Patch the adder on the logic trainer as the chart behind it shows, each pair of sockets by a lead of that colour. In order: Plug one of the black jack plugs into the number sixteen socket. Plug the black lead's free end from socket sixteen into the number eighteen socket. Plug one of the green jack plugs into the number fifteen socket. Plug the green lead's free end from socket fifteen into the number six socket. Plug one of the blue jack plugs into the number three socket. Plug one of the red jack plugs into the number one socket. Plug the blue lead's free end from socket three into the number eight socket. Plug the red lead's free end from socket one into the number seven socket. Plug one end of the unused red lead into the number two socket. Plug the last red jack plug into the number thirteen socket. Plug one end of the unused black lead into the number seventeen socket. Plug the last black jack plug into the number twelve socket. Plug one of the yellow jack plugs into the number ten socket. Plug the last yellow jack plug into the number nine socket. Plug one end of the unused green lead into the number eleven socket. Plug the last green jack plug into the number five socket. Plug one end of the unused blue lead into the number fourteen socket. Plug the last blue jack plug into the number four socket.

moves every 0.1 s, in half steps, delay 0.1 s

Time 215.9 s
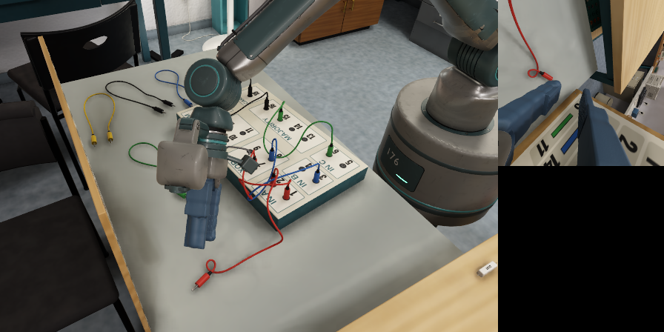C543 R479626339490569429473429435034e560528416

R502516499476542455500
R502516499476540454500
R502516499473538453500
R503514501473536451500
R503514501473534451500
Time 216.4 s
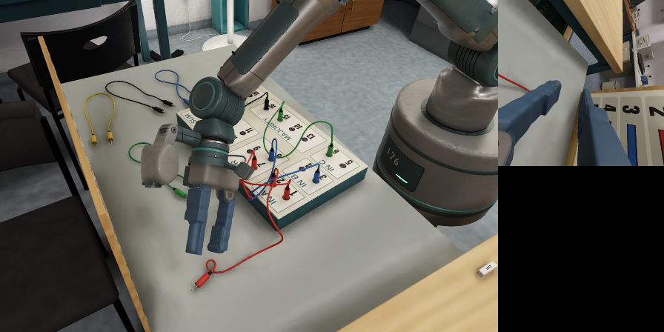C543 R479630339489557418428439468034e556532418

R502514499473532450500
R502516499473530449500
R501520499472528448500
R500524500474526449500
R497542501479520461500
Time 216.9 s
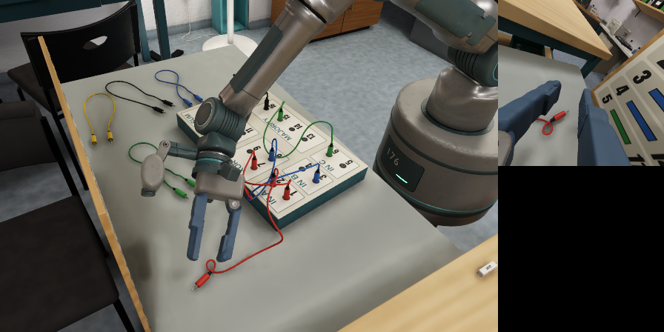C543 R479635338488541410403474501034e551539419

R496552500488510478500
R498550501494504492500
R500532500
R500514500
hold
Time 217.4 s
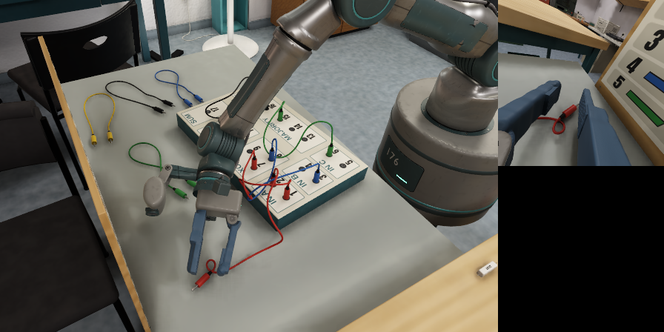C543 R478646338487535407401489510034e546550418

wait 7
R502496500
hold
hold
hold
R502506500
R500514502
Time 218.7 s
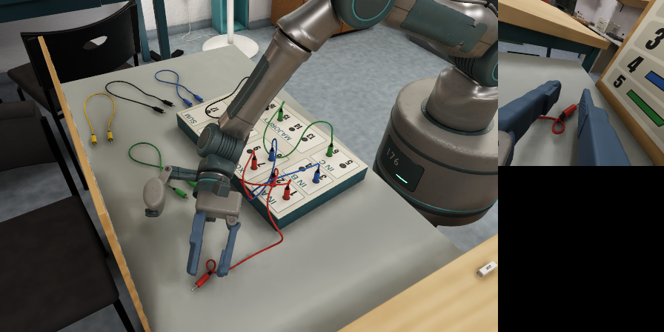C543 R478646338487536408401489510034e545550418

R498524502
R496526501
R498522502
R500514502500502500479
R502506500
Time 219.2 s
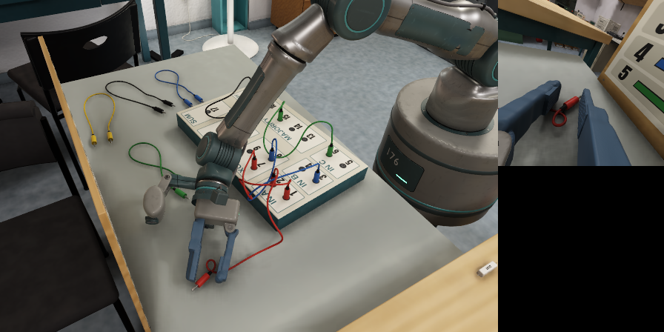C543 R477652339487535407401489510035e543555417

R502508500
hold
hold
R502500500500500500493
R502500500500500500493
